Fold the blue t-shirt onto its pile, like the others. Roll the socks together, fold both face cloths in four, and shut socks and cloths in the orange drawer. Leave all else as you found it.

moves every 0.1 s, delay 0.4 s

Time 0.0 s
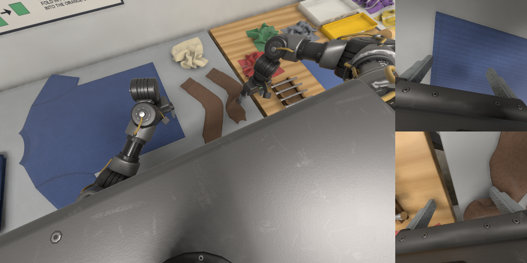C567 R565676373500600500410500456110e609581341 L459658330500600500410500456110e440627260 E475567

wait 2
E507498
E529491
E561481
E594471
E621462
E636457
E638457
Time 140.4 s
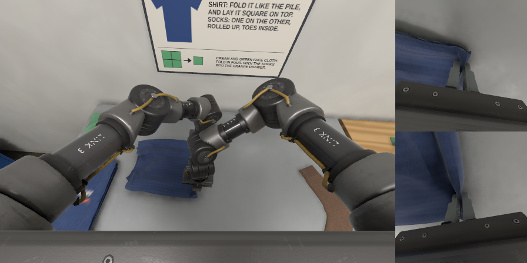C554 R497677307491600501599509493008e550574329 L501678354491600500600509496008e467575323 E500554

R499486499499500497500 L496483500
R497479500499499497500 L496477501500500498500
R495474499499499497500 L496474500500500497500
R496472499 L495470500500500497500
R495469500500499498500 L495468500500500497500
R495466500500499498500 L495465500499500497500
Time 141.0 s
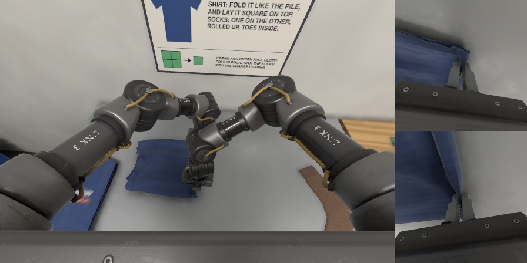C554 R497674307493600500599507493007e548572329 L500675354492600500600508496008e463572325 E500554

R495464500500499498500e489468501 L494463500499500497500
R494462500500499498500 L493461500499500496500
R494461499499500498500 L493461500499500496500
R496462499499500498500 L494462500499500497500
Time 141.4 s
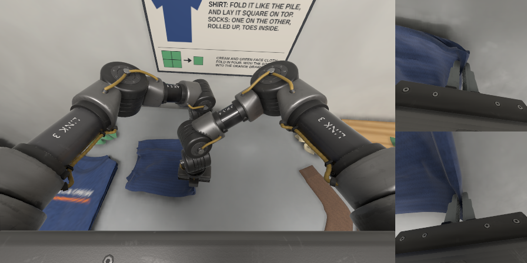C554 R495662307496600500600504494007e545562331 L499662354497600500600503496008e453563329 E500554

R498464499500499498500 L496463499500500497500
R499466500 L498465499500500497500e486473500
R499467500 L498466500499500498500e490468499
R500468499 L498467500499500498500e492471498
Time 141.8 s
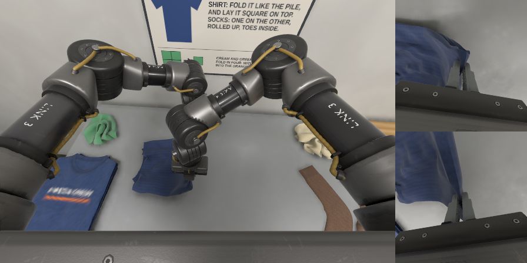C554 R493646307499600500600501495007e542548331 L496645354502600500600498496008e443552332 E500554

R500468499e503467495 L498468500500500498500e491476497
R500468500e502461492 L499469500500500498500e491478496
R499469500e503466492 L499469500499500498500
R499470499e505474494 L499469499499500497500
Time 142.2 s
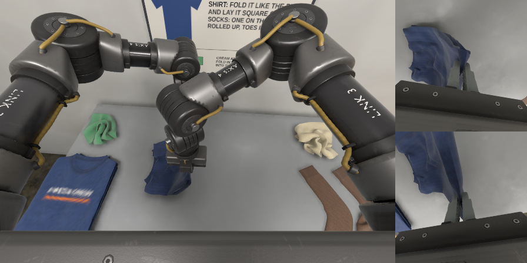C554 R492630307500600500600500496007e542536330 L494630354506600500600494496008e437540332 E500554

R500471499e507479495 L499471499500500497500
R500471500e507478494 L500472500500500498500e494479494
R500474500e506480493 L500474500500500498500e497476494
R500484499 L501483500e498484495
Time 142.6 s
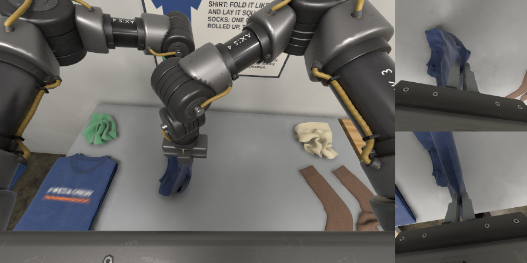C554 R492616307500600500600500496007e543521327 L493616354510600499599490496008e433529330 E500554

R500495499 Le499494498
hold
hold
hold
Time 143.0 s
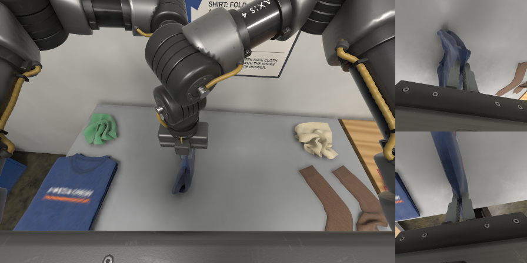C554 R492604307500600500600500496007e546512325 L493603354513599499599487496008e430520328 E500554

hold
R500498499 L500498499
R500493499e501494500 L500493499e500494500
R500486500e501486500 L500485500e500486500
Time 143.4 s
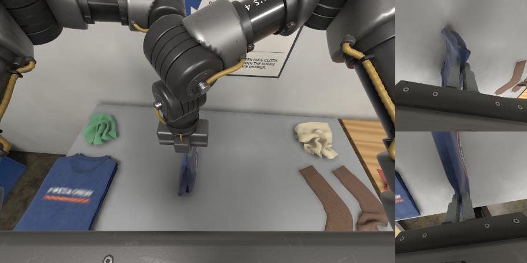C554 R492602306500600500600500496007e546511324 L493602354514599499599486496008e430519327 E500554

R500479500e501479500 L500479500e500480500
R501475500e502476499 L500475500e500477499
R500476499e501478499 L500476499e500478499
R500481499e500482500 L500481499e500482500
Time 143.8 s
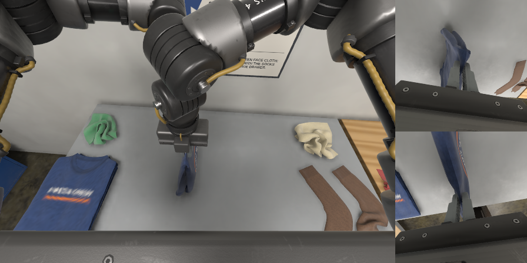C554 R492602306500600500600500496007e546510324 L493602354514599499599486496008e430518328 E500554

R500482500e500482501 L500482500e500482501
R500486500e499483502 L500486501e501483501
R500493500e499490502 L500493500e501490501
hold
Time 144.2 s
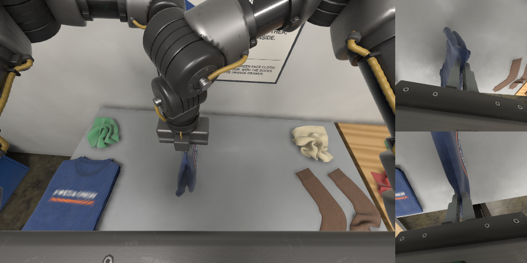C554 R492600307500600500600500496007e547509324 L493600354514599499599486496008e430518327 E500554

hold
hold
hold
hold
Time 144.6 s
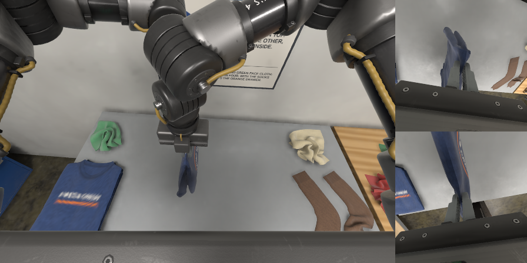C554 R492603307500600500600500496007e546511324 L493602354514599499599486496008e430519328 E500554

L500499500
hold
hold
hold
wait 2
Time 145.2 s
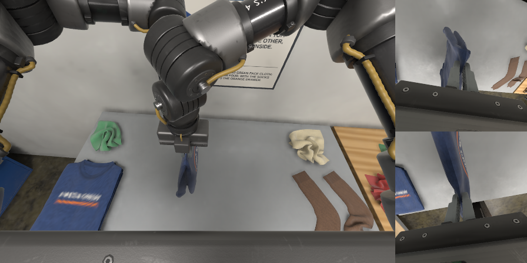C554 R492602306500600500600500496007e546511324 L493602354514599499599486496008e430519328 E500554

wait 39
R505499502500494499500 L496499502500494499500
R509498504500489498500 L491498503500488497500
R510498505500487497500 L488498503500487496500
R510498506500487497500 L488498504501487497500
R510498506501486497500 L489498503501487497500
R511498506501486497500 L490498503500486497500
R511498506500487497500 L491498502500487497500
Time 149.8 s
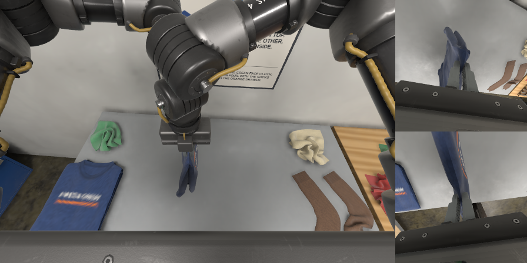C554 R494602307502600500600498504007e547510324 L491602354516599501599484504008e426520328 E500554

R510497507500487497500 L490498502501487497500
R509498508501486497500 L490498501501486497500
R509498508502486497500e499486493 L490498500501486497500
R510498509503487497500e497480489 L489499500502487497500
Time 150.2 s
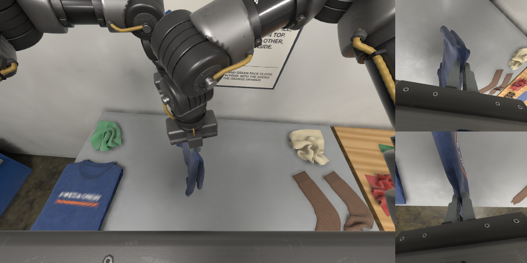C554 R498601310506600502597494524007e549508324 L487601356520598505595480524008e418521327 E500554

R510497509503487496500e498485491 L490498498502487497500
R510497510502487496500e500492495 L491498498502487497500
R509498511502487496500 L491497498502487498500
R509499512502486497500 L492498498501487498500
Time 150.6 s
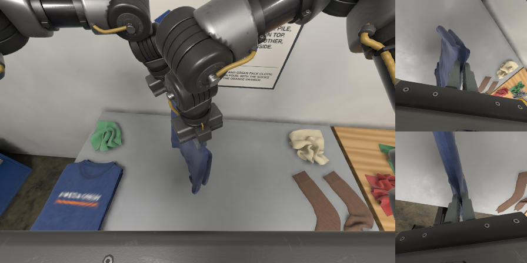C554 R502601314510599505589489543007e550504322 L482600356523597511587475543008e411523325 E500554

R509498511502486497500 L492498499501487497500
R508498511503487497500 L492498498502486497500
R507498512504487497500 L492498496503486498500
R507498512504486497500 L492498496503487499500
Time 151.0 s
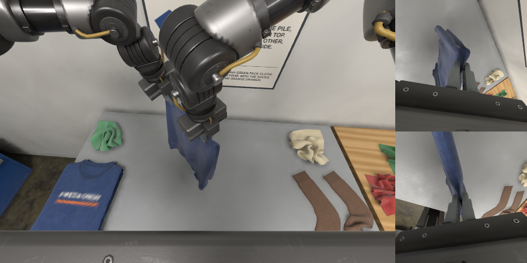C554 R506600319514598511578482559007e549500320 L478600356524595519576470558008e405524324 E500554

R507497513504486497500 L493498496503487499500
R507498513505487497500 L494498496502487498500
R506498514505487497500 L494498495502487498500e499491497
R505498514504487497500 L494498495503486499500e503487498
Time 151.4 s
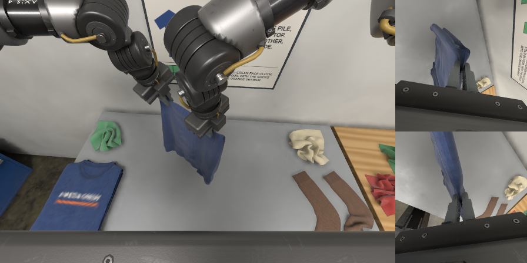C554 R510599324515597518564476573007e550498319 L474599355523594526561465571008e400524322 E500554

R505498514504487497500 L495498494503486499500e507483498
R504498513505486498500 L497498494503487499500e509483498
R504498514505486499500 L498498494503487499500e513482498
R504498515505487499500 L498498494503487499500e517481498
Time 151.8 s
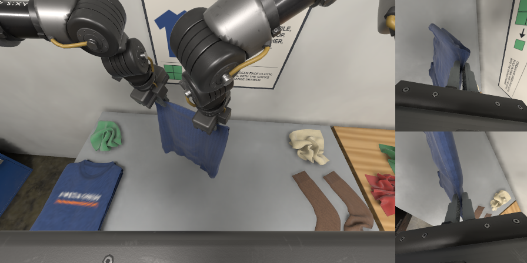C554 R512598329515595526549470582007e551497318 L472598353520592533547462579008e399522321 E500554

R503498515505487499500 L498498495503487500500e519482499
R502498515506486499500 L498498494502487500500e521482499
R502498515506487499500 L498498494503487499500e523480497
R502498515505487499500 L498498493503486499500e525481497
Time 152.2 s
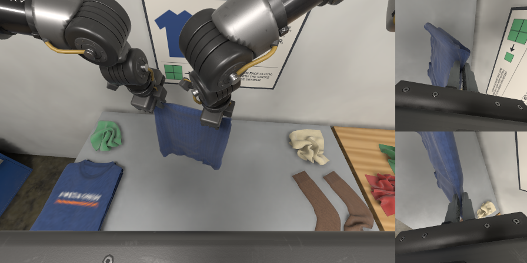C554 R514598335512593535530463588007e554496318 L470598351514590541529457585008e404515321 E500554

R501498514505487499500 L498498493503487500500e525483497
R501498509504492499500e510505504 L499498496502492500500e517489498
hold
hold
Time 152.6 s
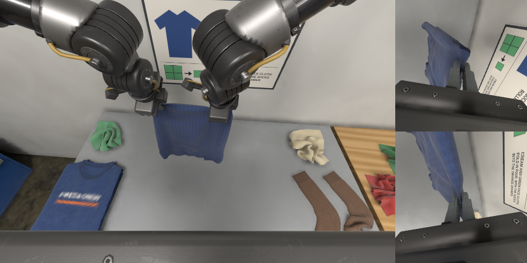C554 R515597343505589546510454588007e558497319 L469597348505588548509452587007e412507320 E500554

R498500499500500500500
hold
hold
L502499499
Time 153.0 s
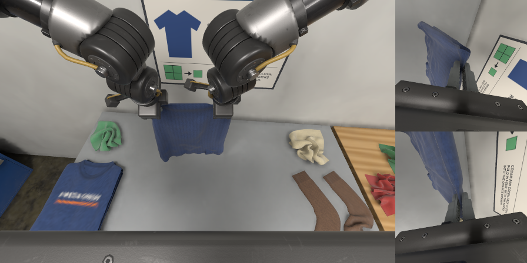C554 R515596347500587550498450587007e562499321 L468596346499586550498450586007e419502319 E500554

hold
hold
hold
L499500499
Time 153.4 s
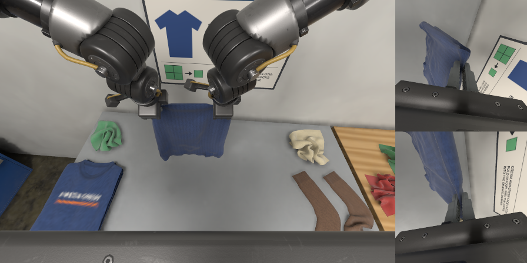C554 R515597347500587550498450587007e563499320 L468597346499586550498450586007e420502319 E500554

hold
hold
hold
hold
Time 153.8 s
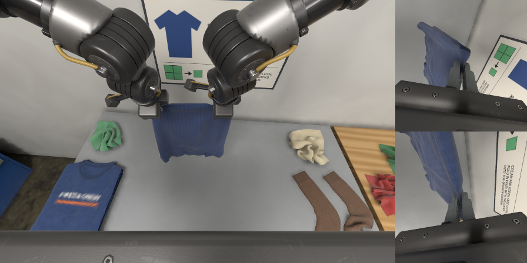C554 R515597347499587550499450587007e562499320 L468596346499586550498450586007e419502319 E500554

hold
hold
hold
hold
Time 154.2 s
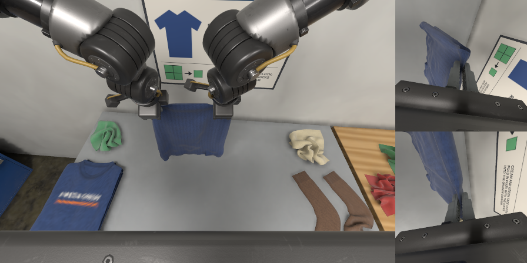C554 R515597347499587550499450587007e562499320 L468596346499586550498450586007e420502319 E500554

hold
hold
hold
hold
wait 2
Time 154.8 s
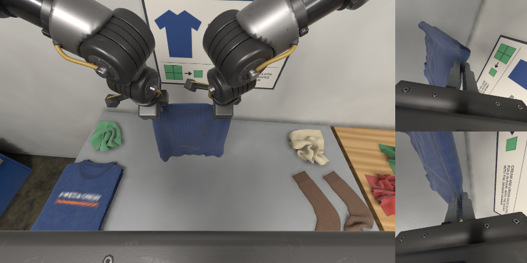C554 R515597347500587550499450587007e562499320 L468596346499586550498450586007e420502319 E500554

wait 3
B500500499
B500500495
B499500489
B498500481
B497500473
R503499499 L503499499 B496500465
B496500458
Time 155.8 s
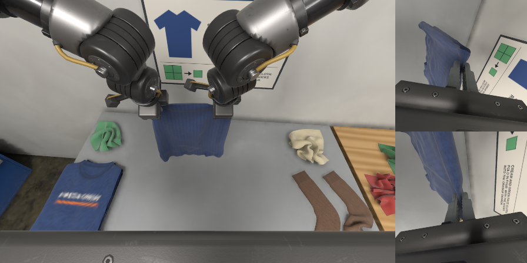C554 R515597347500587550499450587007e562499320 L468597346499586550498450586007e420502319 E500554

B495500452
R501500499 B494500447
B494500441
B494500436
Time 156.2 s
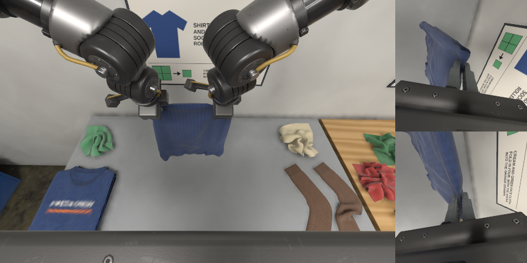C554 R515597347500587550499450587007e563499320 L469597346500586550498450586007e420502319 E500554

L501499500 B493500431
B492501427
B492501423
R502499499 B492501422
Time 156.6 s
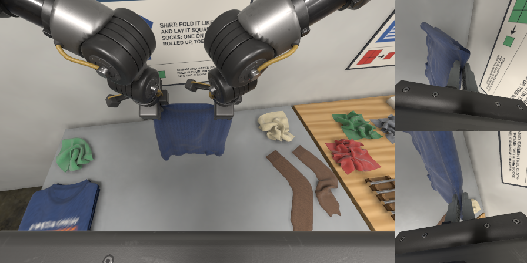C554 R516597347500587550498450587007e563499320 L469597346499587550498450586007e420502319 E500554

R501499499 B492501420
R500499499500501500500 L500500499 B491501418
B491501418
L500499499500501500500 B492501417
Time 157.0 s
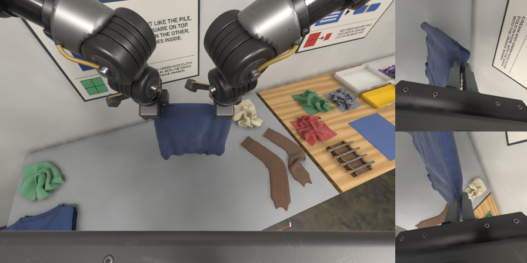C554 R516597347500587550498450587007e566499318 L469596346499587550498450587007e423502321 E500554

B492501419
B492501420
B492501422
B492501426
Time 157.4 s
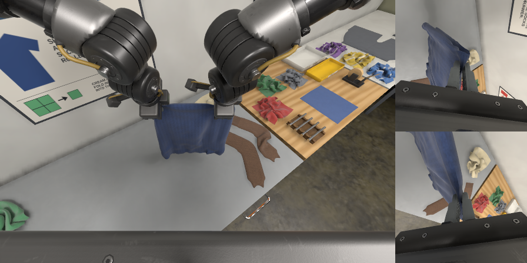C554 R516597347500587550499450587007e563499320 L469597346499587550498450587007e420502319 E500554

B493501430
B493501434
L498500499 B494501438
R499500500 B494501444
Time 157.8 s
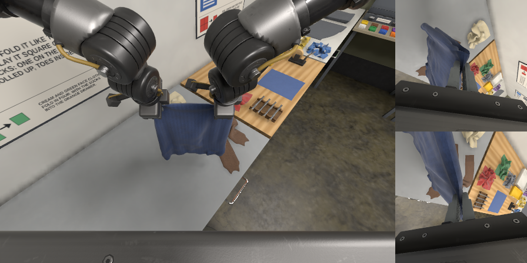C554 R516596347500587550499450587007e566498318 L469596346500587550499450587007e423502321 E500554

B495501449
B496500456
R499499499 B497500463
B497500470
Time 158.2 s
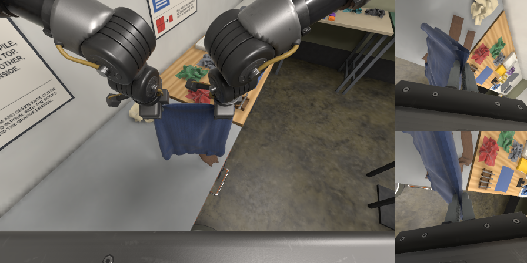C554 R516596347500587550499450587007e565499319 L469596346500587550499450587007e422502321 E500554

R498500500500500500500 B497500477
B498500484
L498499499500499500500 B500500492
B498500498
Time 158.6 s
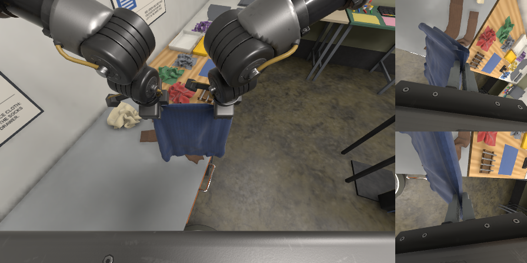C554 R516596347500587550499450587007e562499320 L469596346500587550499450587007e419503319 E500554

B491500500
B481500501
B472500501
B463500502
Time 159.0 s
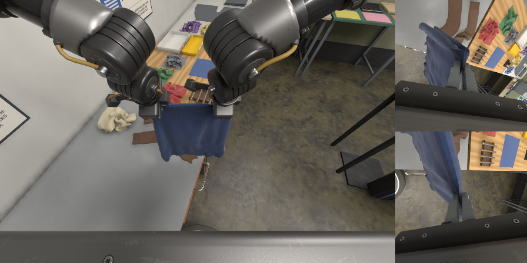C554 R515596347500587550499450587007e562499321 L468596346499587550498450587007e419502320 E500554

B455500502
B448500502
B443500502
B438500501
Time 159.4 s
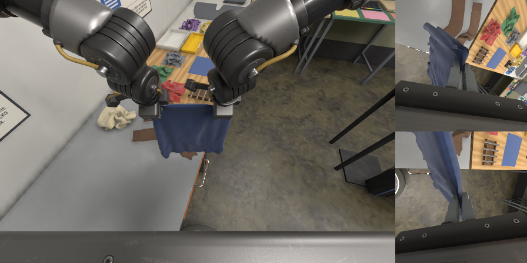C554 R515597346500587549499451587007e563499318 L468597346499587549498451587007e420502317 E500554

B434500501
L500499498 B432500500
B432500500
B433500500
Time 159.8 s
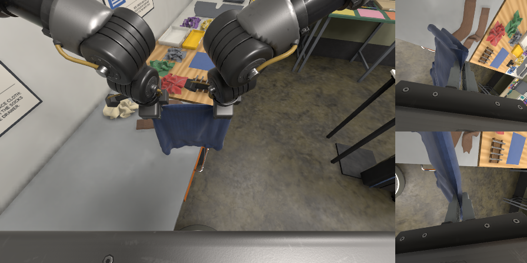C554 R515597347500587550499450587007e562499320 L468596346499587550498450587007e420502319 E500554

B434500500
B438500500
B443500500
B448500500
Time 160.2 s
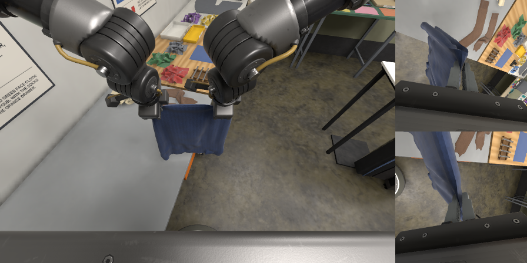C554 R515596347500587550499450587007e562499321 L468596346499587550498450587007e420502320 E500554

R500500501 B455500500
B462500500
B470500500
B480500500
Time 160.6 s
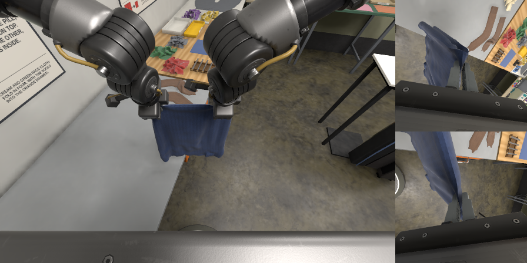C554 R515596347500587550499450587007e562499321 L468596346499587550498450587007e420502320 E500554

B490500500
B497500501
B499500506
B499500514
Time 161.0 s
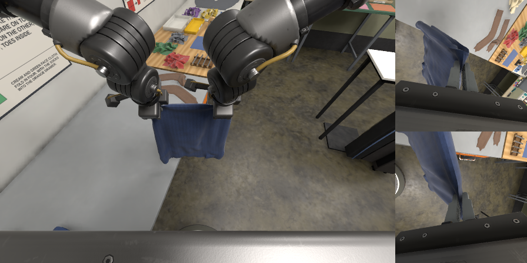C554 R515596347500586550499450586007e562499322 L468596346499586550498450586007e420502320 E500554

B498500523
R498498497 B497500531
B496500539
B495500546
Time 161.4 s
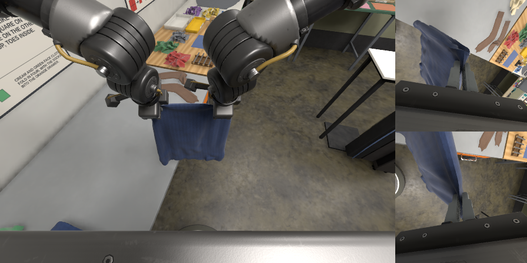C554 R515596347500587550499450587007e562499321 L468596346499587550498450587007e419502319 E500554

R499500500 L498500500 B494500553
B493500559
B493500564
R499499498 B493499569
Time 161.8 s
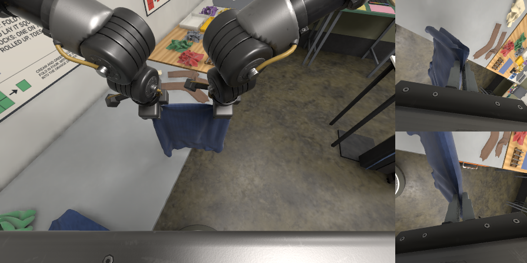C554 R515596347500587550499450587007e560499321 L468596346499587550498450587007e418502318 E500554

R499499499500499500500 B492499573
B491499576
B491499579
B491499581
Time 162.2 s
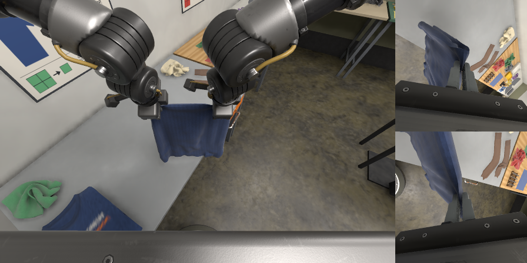C554 R515597347500587550499450587007e559499321 L468597346499587550498450587007e416502316 E500554

B491499583
R499499498 B491499583
B491499582
B491499581
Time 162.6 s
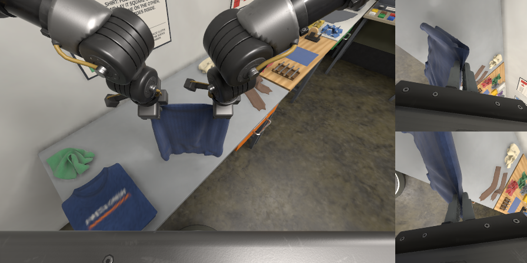C554 R515597347499587550498450587007e563499320 L468596346499587550498450587007e419502319 E500554

B492499578
B492499575
B492499572
R501500500 B493499567
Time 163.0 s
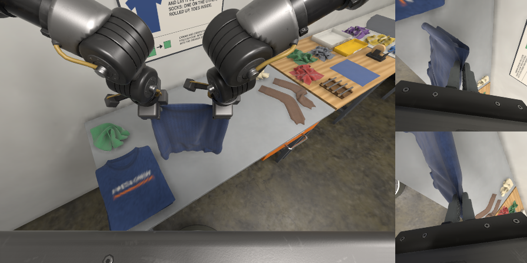C554 R515597347499587550498450587007e563499320 L468596346499587550498450587007e419502319 E500554

B493499562
B494499557
B494499551
R502499499 B495500544
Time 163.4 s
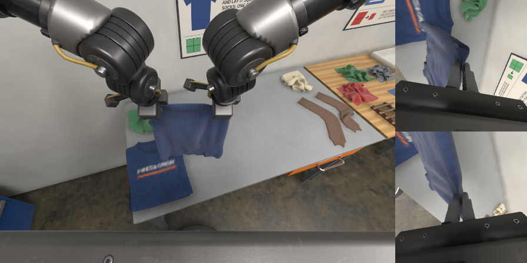C554 R515596347499587550498450587007e562499320 L468596346499587550498450587007e419502319 E500554

B496500536
B497500529
L502500500 B498500522
B499500514
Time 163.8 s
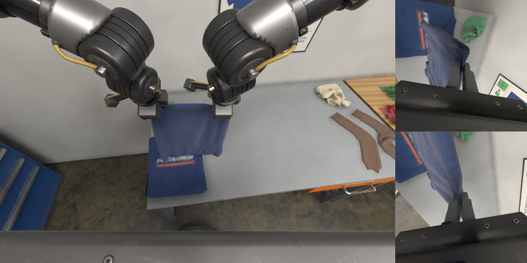C554 R515597347499587550498450587007e563499321 L468596346499587550498450587007e420502319 E500554

R502500500 L502500501 B500500506
hold
hold
hold
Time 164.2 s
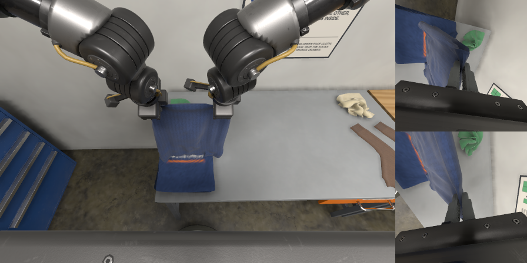C554 R515596347499587550498450587007e562499321 L468596346499587550498450587007e419502319 E500554

hold
hold
hold
hold
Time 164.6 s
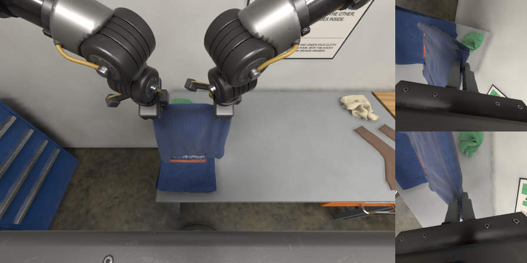C554 R515596347499587550498450587007e563499320 L468597346499587550498450587007e420502319 E500554

hold
hold
hold
hold
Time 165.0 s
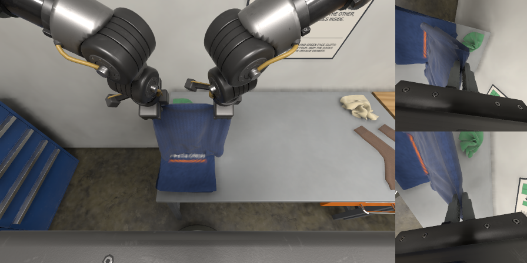C554 R515596347499587550498450587007e563499321 L468596346499587550498450587007e420502319 E500554

hold
hold
hold
hold
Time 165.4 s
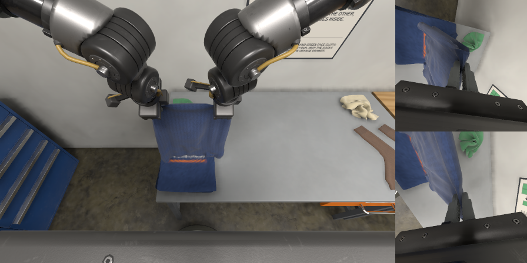C554 R515596347499587550498450587007e563499321 L468596346499587550498450587007e420502319 E500554

hold
hold
hold
hold
